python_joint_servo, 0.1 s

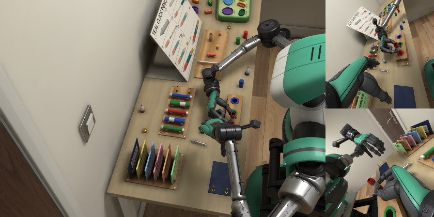R joints 77 63 -81 111 158 -63 -16, 350 -62 77, -85 50 -19, 51 86 0, 5, tips 15 33 124, 16 61 125, 7 45 62, -10 43 56, -22 42 50. L joints 91 65 -56 139 92 -72 14, 389 86 136, 0 0 -100, -49 87 0, 96, tips 15 12 123, 21 -106 124, 4 -106 125, -13 -107 122, -28 -104 102. Torso joints 128. Base. Camera 352 859 1298, 18 -60 -78, -98 -21 -6
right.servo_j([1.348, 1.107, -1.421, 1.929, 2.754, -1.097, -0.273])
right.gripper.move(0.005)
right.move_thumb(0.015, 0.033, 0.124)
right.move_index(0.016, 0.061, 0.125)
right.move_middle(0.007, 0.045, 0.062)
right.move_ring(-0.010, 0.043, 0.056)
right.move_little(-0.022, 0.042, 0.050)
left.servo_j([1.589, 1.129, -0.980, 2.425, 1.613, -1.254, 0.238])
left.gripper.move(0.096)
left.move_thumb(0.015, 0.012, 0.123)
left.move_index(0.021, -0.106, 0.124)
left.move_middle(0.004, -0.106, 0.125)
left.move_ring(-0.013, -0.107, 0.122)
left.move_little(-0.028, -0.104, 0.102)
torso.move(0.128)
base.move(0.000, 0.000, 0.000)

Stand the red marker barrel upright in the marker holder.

right.servo_j([1.390, 1.135, -1.410, 1.985, 2.646, -1.056, -0.247])
right.gripper.move(0.000)
right.move_thumb(0.017, 0.048, 0.120)
right.move_index(0.018, 0.045, 0.120)
right.move_ring(-0.010, 0.044, 0.055)
left.servo_j([1.591, 1.129, -0.978, 2.427, 1.614, -1.255, 0.239])
